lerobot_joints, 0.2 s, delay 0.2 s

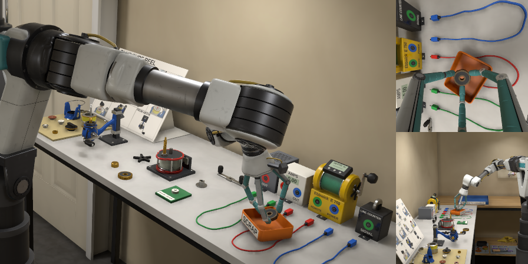R joints 75 88 -102 127 48 -64 -86, 469 -491 53, 31 -20 -93, -68 63 -36, 39, tips 0 -26 199, 23 13 199, -22 13 199. Torso joints 375. Base. Camera -752 -937 715, 82 46 -33, 52 -85 9
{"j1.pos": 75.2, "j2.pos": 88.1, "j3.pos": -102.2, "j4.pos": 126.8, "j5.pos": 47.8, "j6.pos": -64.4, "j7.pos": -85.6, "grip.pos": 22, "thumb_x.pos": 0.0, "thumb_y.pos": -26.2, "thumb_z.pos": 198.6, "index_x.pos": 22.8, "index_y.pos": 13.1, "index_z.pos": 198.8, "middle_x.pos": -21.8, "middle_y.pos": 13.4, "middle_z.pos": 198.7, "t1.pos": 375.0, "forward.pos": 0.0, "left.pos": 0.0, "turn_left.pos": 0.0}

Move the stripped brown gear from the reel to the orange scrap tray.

{"j1.pos": 72.7, "j2.pos": 86.6, "j3.pos": -103.5, "j4.pos": 124.6, "j5.pos": 45.8, "j6.pos": -61.5, "j7.pos": -84.1, "grip.pos": 14, "thumb_x.pos": 0.0, "thumb_y.pos": -17.2, "thumb_z.pos": 196.0, "index_x.pos": 10.0, "index_y.pos": 5.4, "index_z.pos": 195.1, "middle_x.pos": -9.3, "middle_y.pos": 6.8, "middle_z.pos": 194.8, "t1.pos": 375.1, "forward.pos": 0.0, "left.pos": -0.1, "turn_left.pos": 0.0}
